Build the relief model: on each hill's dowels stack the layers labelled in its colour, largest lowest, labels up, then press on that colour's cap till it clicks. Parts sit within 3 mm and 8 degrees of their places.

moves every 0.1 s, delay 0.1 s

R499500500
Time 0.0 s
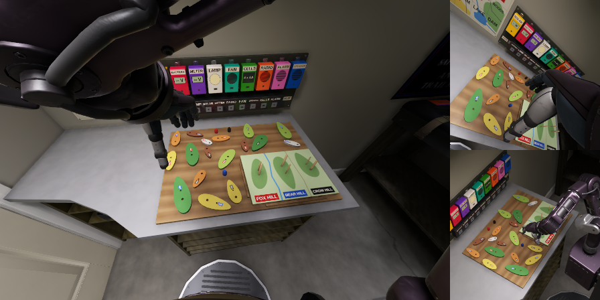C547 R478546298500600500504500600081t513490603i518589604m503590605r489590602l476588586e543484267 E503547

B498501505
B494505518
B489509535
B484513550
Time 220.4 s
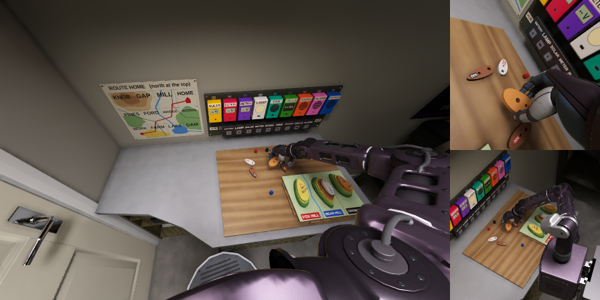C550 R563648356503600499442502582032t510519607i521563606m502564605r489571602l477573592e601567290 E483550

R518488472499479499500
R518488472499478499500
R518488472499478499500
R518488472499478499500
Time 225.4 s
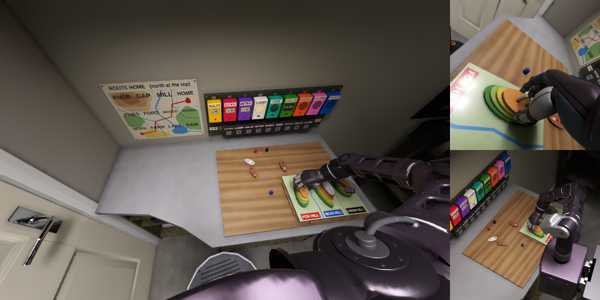C550 R587653323505600497401505512032t510519607i521563606m502564605r489571602l477573592e609561278 E483550

Rt496487498i501510500m500509500
Rt495481497i501511500
Rt495476496i500512500m500510500
Rt498487498i499505500m500505500
Rt500500499i498499499m501500500
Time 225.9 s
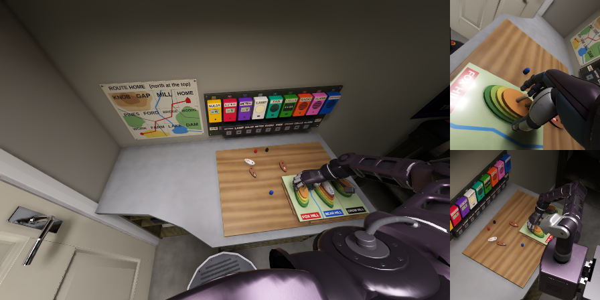C550 R587653323505600497401505512058t505502604i521573606m502572605r489571602l477573592e609561278 E483550

R499499499t501509500i497497499m501497500
Rt501509501i498497500
Rt501506500i499499500
hold
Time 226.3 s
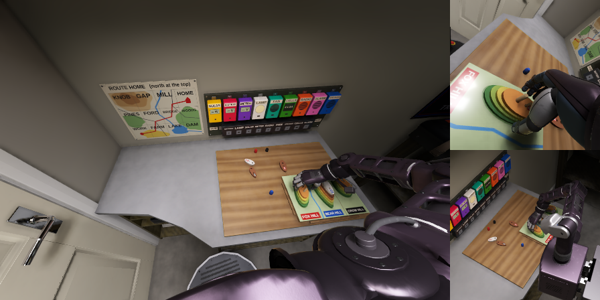C550 R587653323505600497401505512055t506505604i518572605m503572605r489571602l477573592e609561278 E483550

Rt500502500
hold
hold
R499487500t507504501i499498500m500499500r500499500l500499500
R499474500t507509500i499495500m500498500
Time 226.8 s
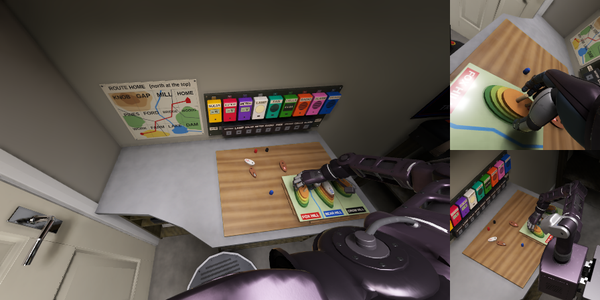C550 R587653323505600497401505512050t506508604i518571605m503571605r489571602l477573592e609561278 E483550

R498467500t505500500i500499500m500499500
R495469502
R489479506499498501500
R481489511499495501500
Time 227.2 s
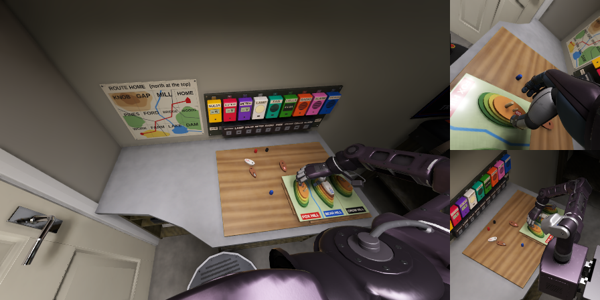C550 R586641324505600497401505512047t512510604i518569605m503570605r489570602l477572592e611555274 E483550

R469497518500492501500
R458500525501489501500
R452503528501488502500e483520532
R452505528500488502500e478520536
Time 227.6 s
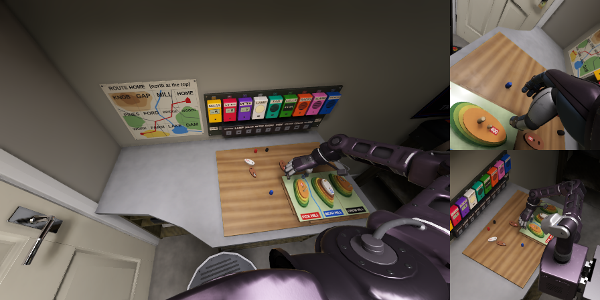C550 R573639331504600497400504500048t512509604i518570605m503570605r489570602l477572592e608559279 E483550

R452506528501488501500
R453506528501488501500
R452506528501488501500
R454506527501488501500
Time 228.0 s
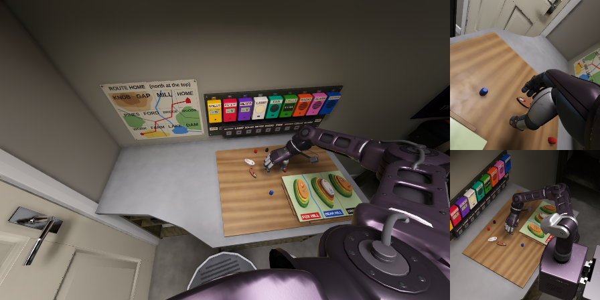C550 R554642343502600498401502483048t512509604i518570605m503570605r489570602l477572592e598568293 E483550

R459506523501489501500
R466504519501491501500
R476502513501494501500
R484501508501496501500
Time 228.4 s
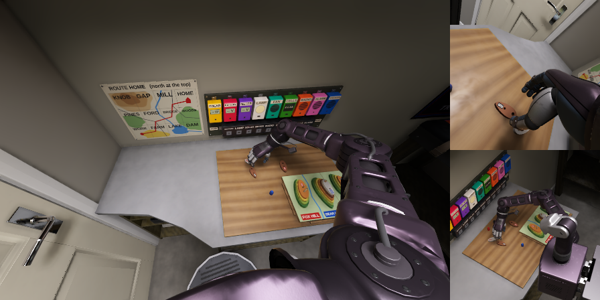C550 R539645352501600499405500469048t512509604i518570605m503570605r489570602l477572592e584574305 E483550

R492500503
R497500500
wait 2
R499499499
R499501499e499497502
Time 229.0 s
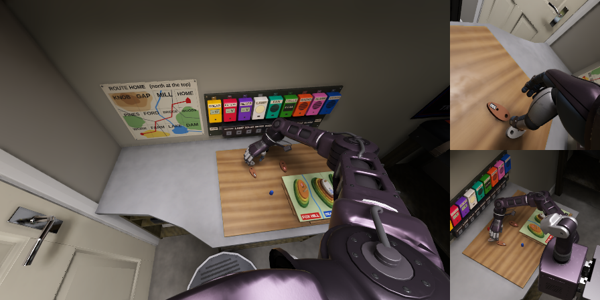C550 R536645354500600500406500467048t512509604i518570605m503570605r489570602l477572592e580576308 E483550

R500511499
R500521499
R500529499
R499530499
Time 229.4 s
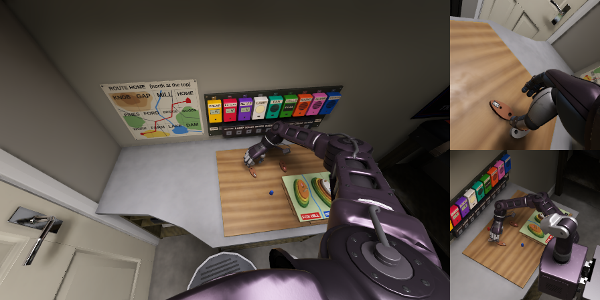C550 R536651354500600500406500467048t512509604i518570605m503570605r489570602l477572592e578577309 E483550

R500528499
R500523498
R500517498
R499512499
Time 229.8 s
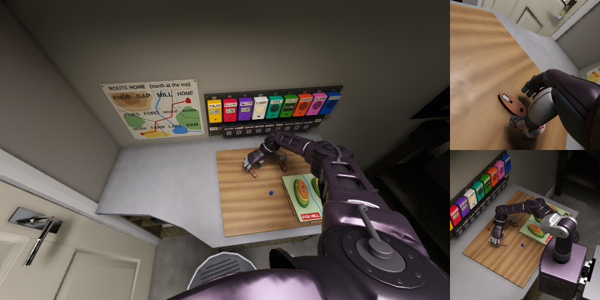C550 R536662353500600500406500467048t512509604i518570605m503570605r489570602l477572592e572584309 E483550

R499508499
R499505499
hold
hold
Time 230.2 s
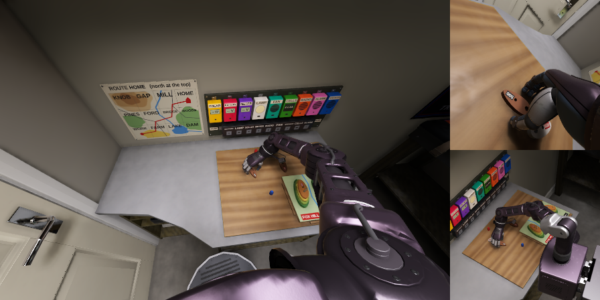C550 R536665354500600500406500467048t512509604i518570605m503570605r489570602l477572592e570587309 E483550

hold
hold
hold
R500499499
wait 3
Rt500505500i500495500m500495500r500495500l500495500
R499500499
Rt500505500i500495500m500495500r500495500l500495500
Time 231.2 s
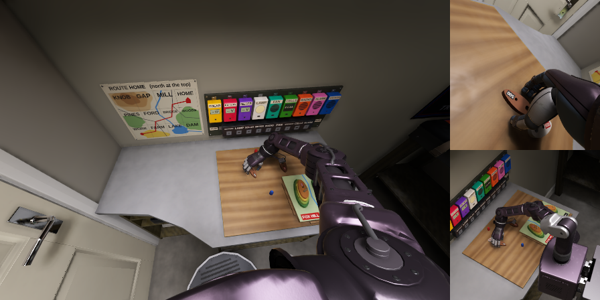C550 R537665354500600500406500467044t512511604i518567605m503567605r489567602l477569592e570587309 E483550

Rt500504500i500495500m500495500r500495500l500495500
Rt500504500i500495500m500495500r500495500l500495500
Ri500495500m500495500r500495500l500495500
Rt500504500i500495500m500495500r500495500l500495500
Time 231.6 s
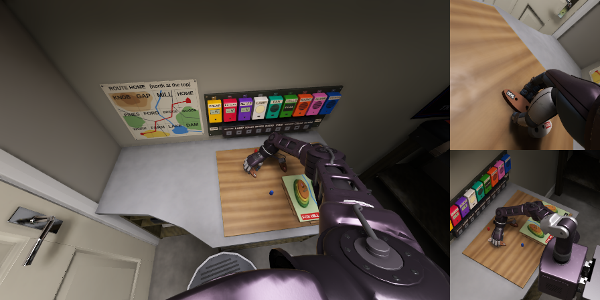C550 R537665354500600500406500467032t513516604i518561605m503561605r490561602l477563592e569587309 E483550

Ri500495500m500495500r500495500l500495500
Rt500504500i500495500m500495500r500495500l500495500
Rt500499500i500494500m500495500r500495500l500495500
Rt500501500i500499500m500499500r500494500l500495500
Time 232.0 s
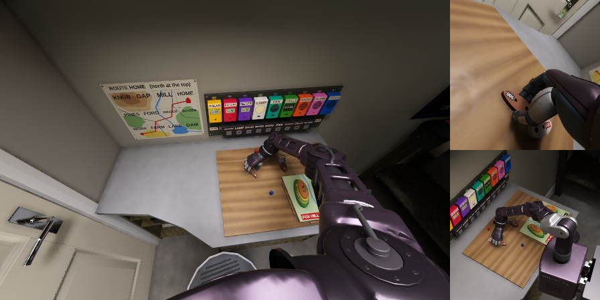C550 R537665354500600500406500467025t513518604i518556606m503556606r490555602l477556592e569587309 E483550

Rt501509499i500497499m500499499
Rt502517496i499494498m500498499
Rt502519495i499491497m500496498
Rt501517495m500495498
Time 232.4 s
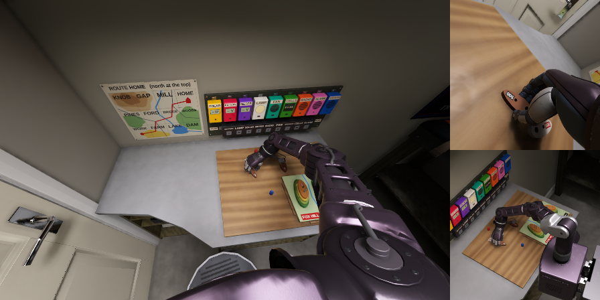C550 R537665354500600500406500467023t513520604i518556606m503556606r489551602l477552592e569587309 E483550

R500495498t501518495i500488496m500493497r500496499l500498500
R500486498m500493498
R502481498501502500500
R504484498500505500500
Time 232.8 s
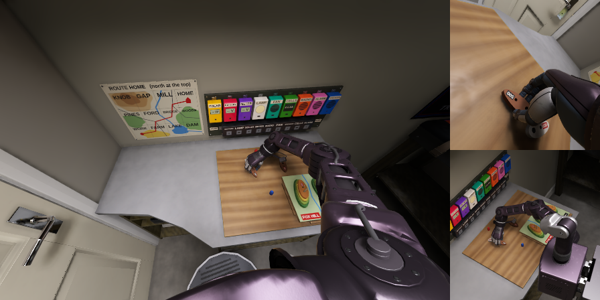C550 R537662353500600500406500467022t513520604i518555605m503555605r489549602l476550592e571586309 E483550

R509489497500509500500
R515491495500514500500e525488489
R520492494500518500500
R522492493500520500500
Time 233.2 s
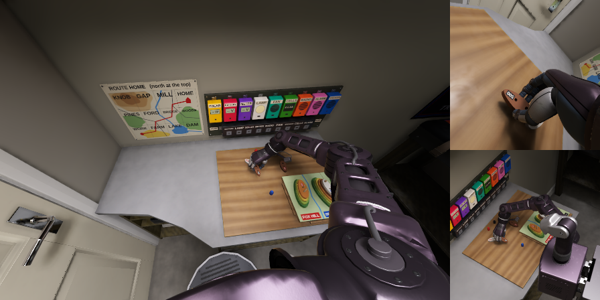C550 R542658352500600500402500482022t513520604i518555605m503555605r489549602l476550592e580581306 E483550

R522493493500520500500t499518495i499489497
R522492494500520500500
R522492494500520500500
R521493494500520500500
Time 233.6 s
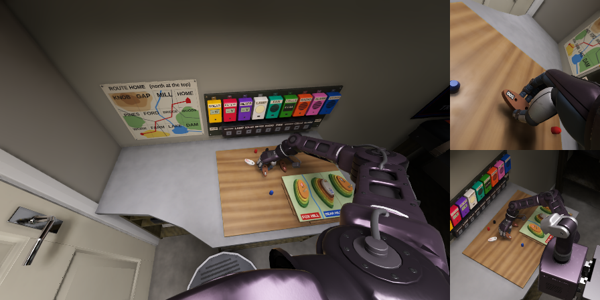C550 R550655350500600500400500510022t513520604i518555605m503555605r489549602l476550592e591577299 E483550

R521493493500520500500
R522493493500520500500
R522492494500520500500
R522492494500520500500
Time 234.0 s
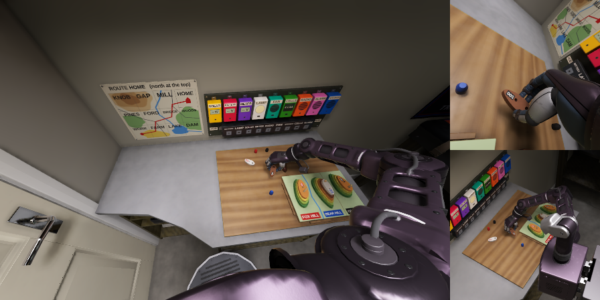C550 R559652348500600500407500537022t513520604i518555606m503555605r489549602l476550592e599571291 E483550

R521492494500520500500
R521493494500520500500
R519493494500519500500
R516494495500516500500
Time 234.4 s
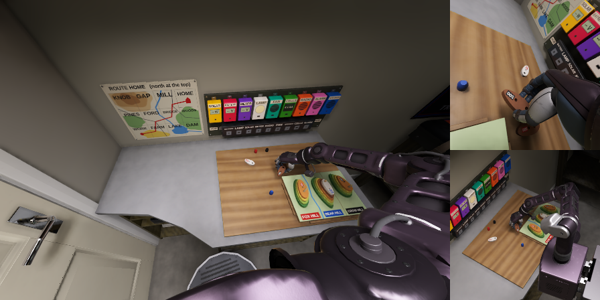C550 R569649346500600500421500561022t513520604i518555606m503555605r489549602l476550592e605566285 E483550

R512495496500512500500
R508496498500508500500
R504497499500505500500
R501499499
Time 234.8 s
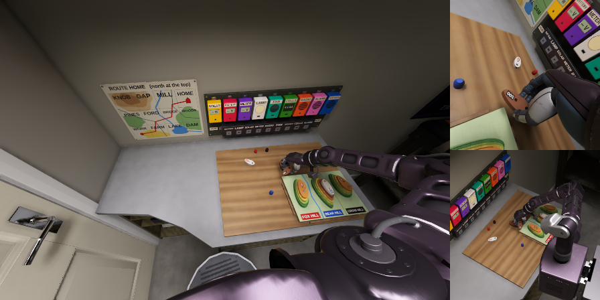C550 R573648345500600500432500573022t513520604i518555606m503555605r489549602l476550592e607562281 E483550

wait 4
R498500500
hold
hold
R498499500
hold
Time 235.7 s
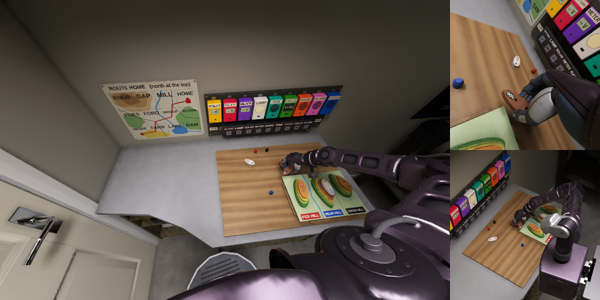C550 R574648345500600500432500574022t513520604i518555606m503555605r489549602l476550592e607562280 E483550

hold
R504497498501505500500
R510496496501510500500
R516494495500515500500t499518495m501494498
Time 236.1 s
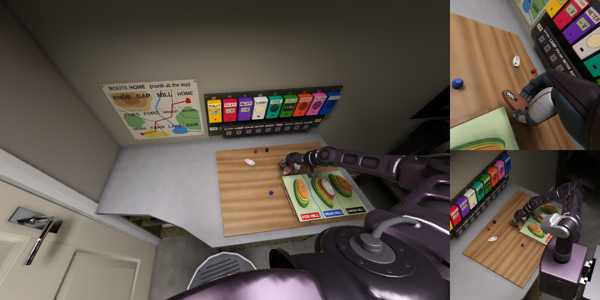C550 R574648345500600500434500575022t513520604i518555606m503555605r489549602l476550592e608562280 E483550

R519492494500518500500
R521492494500520500500
R520492494500521500500
R520492494499521500500
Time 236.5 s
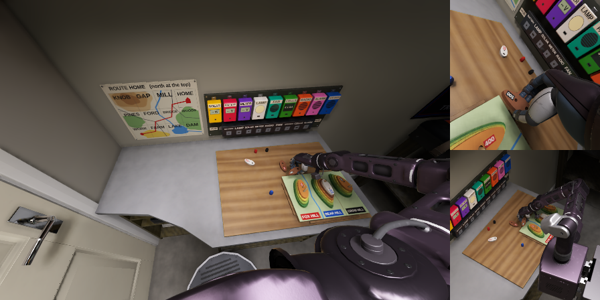C550 R582645343500600500453500588022t512520604i518555605m503555606r489549602l476550592e610558275 E483550

R521492494500521500500
R521493494500521500500
R521493494500521500500
R522493494500521500500
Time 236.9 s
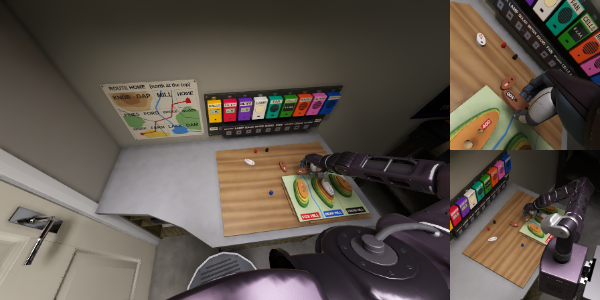C550 R591642341500600500481500598022t512520604i518555605m503555606r489549602l476550592e612554271 E483550

R522493494500521500500
R522495494500521500500
R521497494500521500500
R522499494500520499500
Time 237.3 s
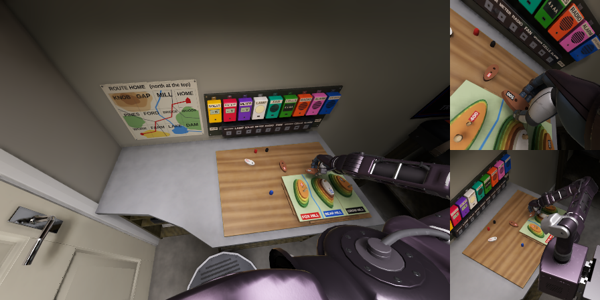C550 R600640338500600500510500600022t512520604i518555605m503555606r489549602l476550592e613551267 E483550

R522500494500520499500
R521500495500520500500
R521499495500521500500
R522499494500521500500
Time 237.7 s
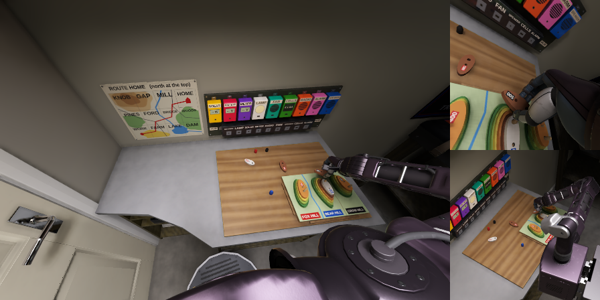C550 R610640336500600500537500593022t512520604i518555605m503555606r489549602l476550592e613551265 E483550

R522500494500521500500
R522500494500520500500
R521500494499520499500
R521500494499520499500
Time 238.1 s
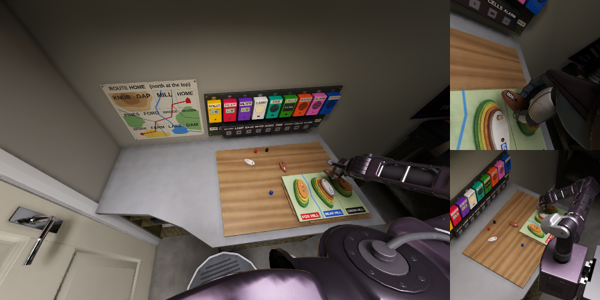C550 R619640334499600500562500578022t512520604i518555605m503555606r489549602l476550592e613551265 E483550

R521502495500521500500
R521503495500521500500
R522503494500520499500
R522503494500520499500
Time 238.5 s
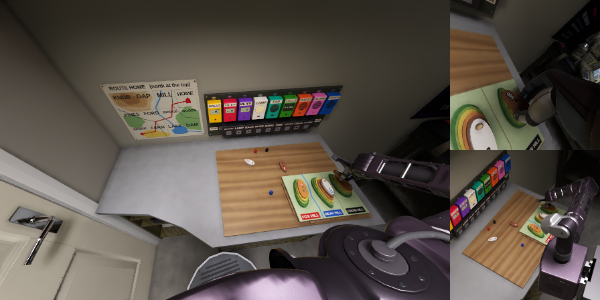C550 R628640332499600500582500557022t512520604i518555605m503555606r489549602l476550592e613552267 E483550

R520504495500518500500
R512505497500513500500
R506505498e498507504
R501505499500502499500e498506502
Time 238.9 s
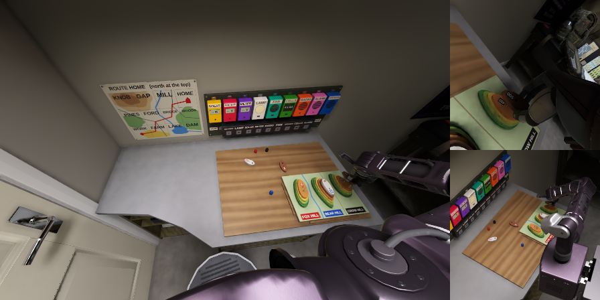C550 R636642330499600500593500536022t512520604i518555605m503555606r489549602l476550592e612554269 E483550

R500504500500501499500
hold
R499501500
hold
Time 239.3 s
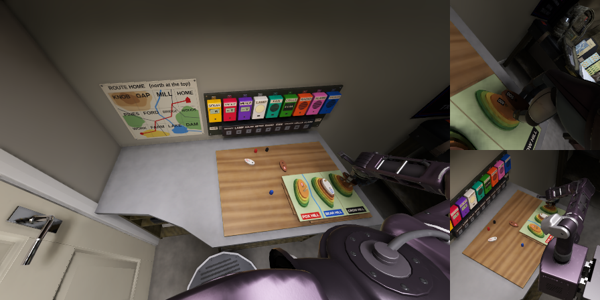C550 R637643330500600500594500533022t512520604i518555605m503555606r489549602l476550592e612555270 E483550

hold
hold
R500501499500500501500t501519495r501497499
R500502500
R500505500
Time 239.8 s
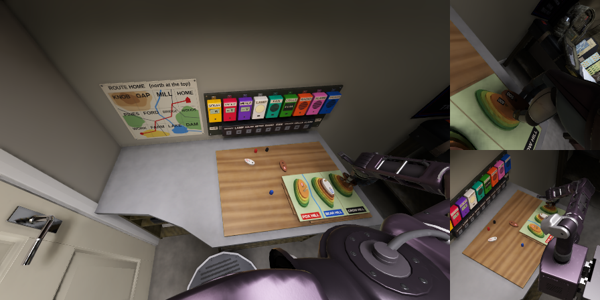C550 R637644329500600500594500533022t512520604i518555605m503555606r489549602l476550592e612555270 E483550

R499506500
R499508500
R499509500
R499510500
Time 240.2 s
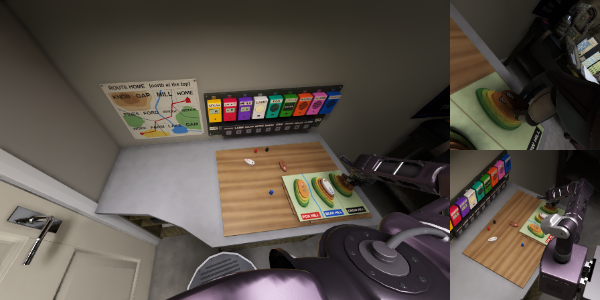C550 R637647330499600500594501533022t512520604i518555605m503555606r490549602l476550592e611556272 E483550

R498509500t500513496i500492498m500495498r500498499
R498506500
hold
Rt500514497r500499500
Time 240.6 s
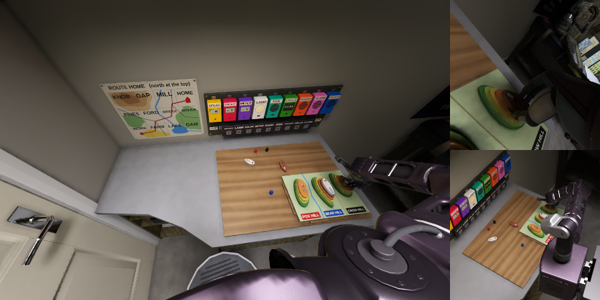C550 R637650330499600500594500533023t512520604i518555606m503555605r489549602l476550592e610558274 E483550

hold
hold
R499500500t500507499i500496499m500498499
R499501500t500500499i500499500m500499500r500499500
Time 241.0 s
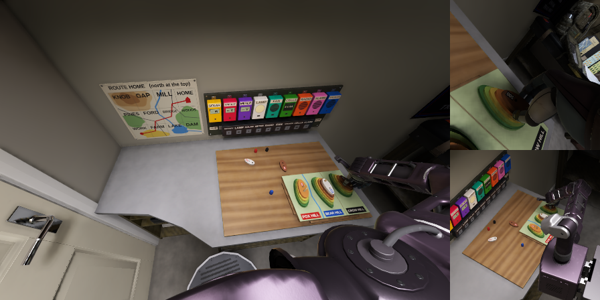C550 R637650330500600500594500533023t512520604i518555606m503555605r489549603l476550592e610558274 E483550

Rt500498500i500502500m500502500r500502500l500502500
Rt500496500i500504500m500504500r500505500l500505500
Rt500491500i500512500m500512500r500518500l500516500
R498497499i500512500m500512500r500515500l500515500
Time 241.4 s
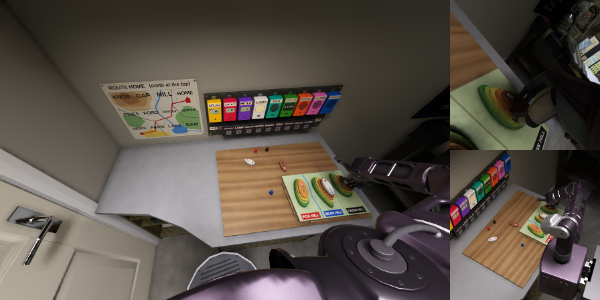C550 R637650330499600500594500533030t512516604i518558606m503558606r489553603l476554592e610558274 E483550

R498486500t500496500i500508500m500508500l500512500
R498474500r500505499l501506500
R496474502500501500500
R490482505
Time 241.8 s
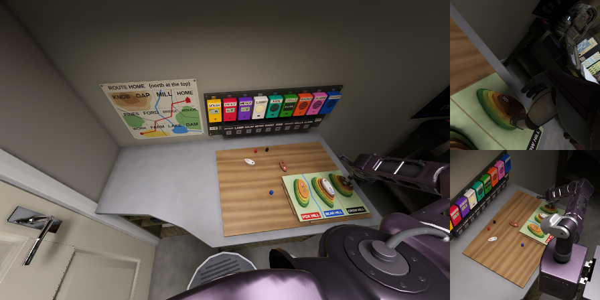C550 R637644330500600500594500533046t512510604i518568606m503568606r489567602l477569592e611556271 E483550

R476488513499503500500
R462490521499505500500
R453493527500506500500
R450497528500506500500
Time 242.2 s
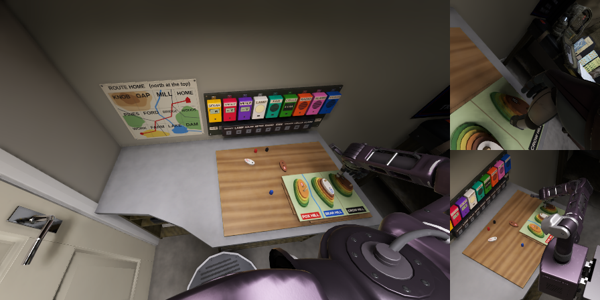C550 R628640334499600499596501529046t512510604i518568606m503568606r489569602l477570592e611555273 E483550

R449500528500506500500
R450502527500507500500
R449505528500507500500
R450507527500506500500e472514540
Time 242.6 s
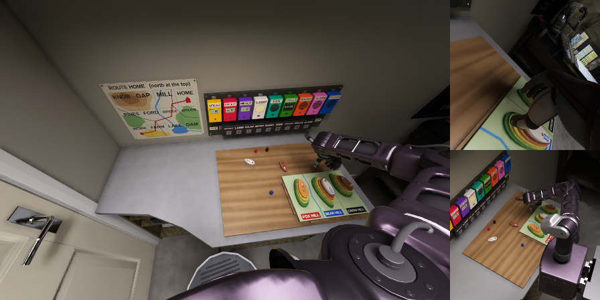C550 R606639347499600500598501520046t512510604i518568606m503568606r489569602l477570592e605561285 E483550

R449509527500506500500e467506542
R452508527501506499500e463500542
R458506524501505499500e464499536
R466504519500504500500e469500527
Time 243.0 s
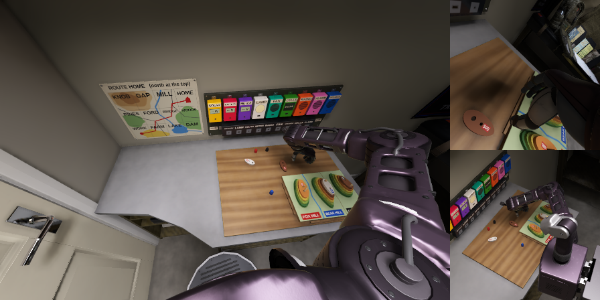C550 R587643358500600500599500511046t512510604i518568606m503568606r489569602l477570592e592564301 E483550

R476503512500503500500e477501518
R484502507500502500500e484501512
R492501503
hold
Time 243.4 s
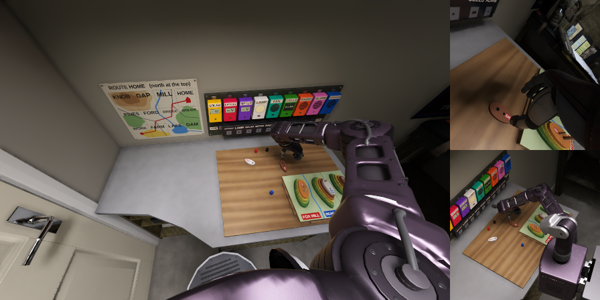C550 R578644363500600500600500507046t512510604i518568606m503568606r489569602l477570592e582565310 E483550

hold
R499499499
hold
R499505499
R500517498e493505503
R500526499500501500500e487510506
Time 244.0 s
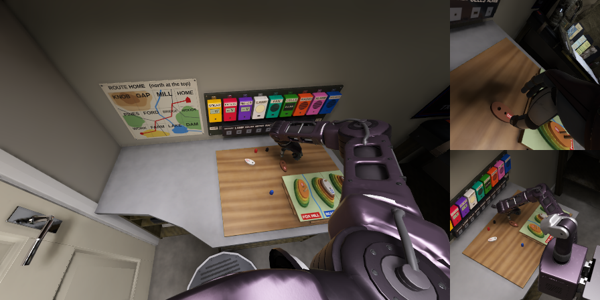C550 R578645363500600500600500507046t512510604i518568606m503568606r489569602l477570592e581565310 E483550

R500530500e484514507
R500529499
R500525499
R500520498
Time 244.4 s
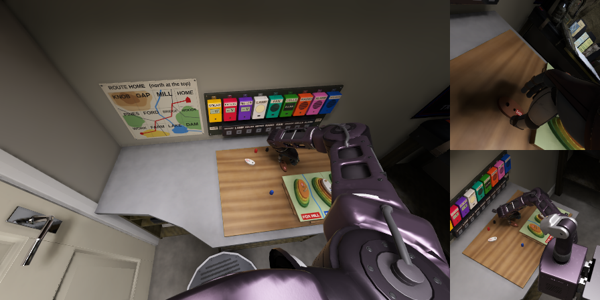C550 R578656363500600500600500506046t512510604i518568606m503568606r489569602l477570592e576570313 E483550

R500515498
R499510499
R499506499
R499503499
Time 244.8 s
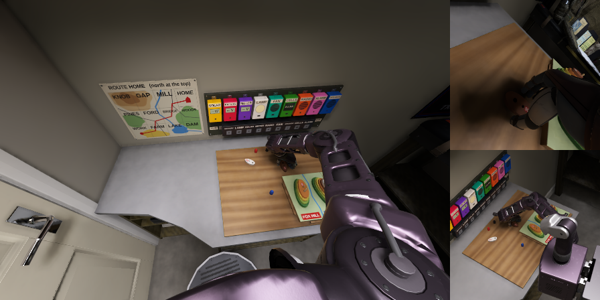C550 R578663363500600500600500506046t512510604i518568606m503568606r489569602l477570592e572575313 E483550

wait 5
R500499499
hold
hold
hold
Rt502515500i500491500m500492500
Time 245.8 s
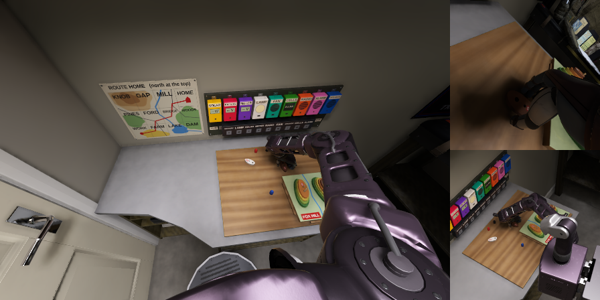C550 R578664363500600500600500506046t512510604i518568606m503568606r489569602l477570592e572576313 E483550

Rt502518500i501492501
Rt502518499i500488498m500489497
Rt502518497i501488497m500488496
Rt502523495i500488498
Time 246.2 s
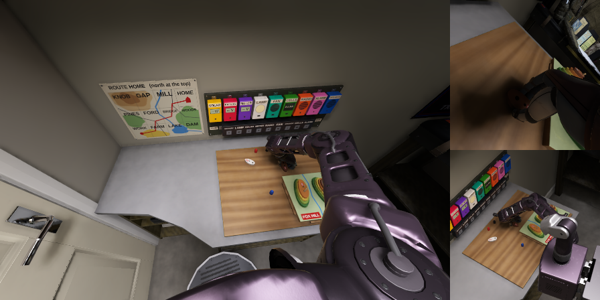C550 R578664363500600500600500506028t514521606i519562606m503561605r489569602l477570592e572576313 E483550

Rt501524495m500489496
Rt499524494m501489496
Rt498524494
R500500499t497524494
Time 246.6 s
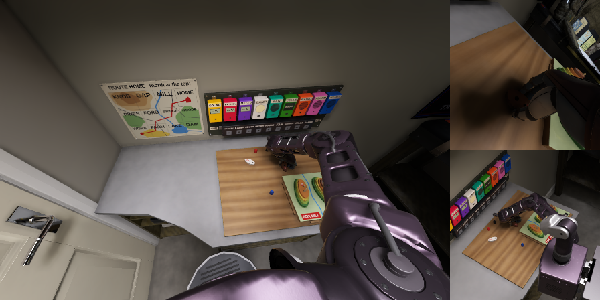C550 R578664363500600500600500506027t513522607i520561606m503560605r489569602l477570592e572576313 E483550

hold
hold
hold
R500491498
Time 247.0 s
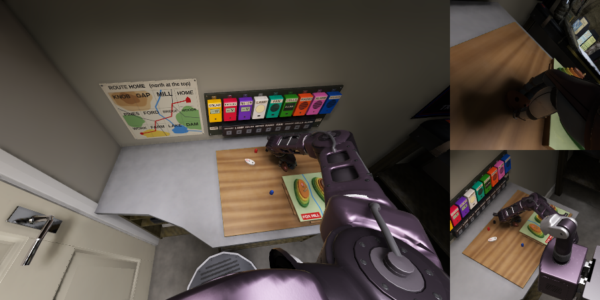C550 R578664363500600500600500506027t511521607i520560606m503561605r489569602l477570592e572576313 E483550

R500483498500499500500
R501482498500496500500
R501487498500493499500
R502491496500488499500
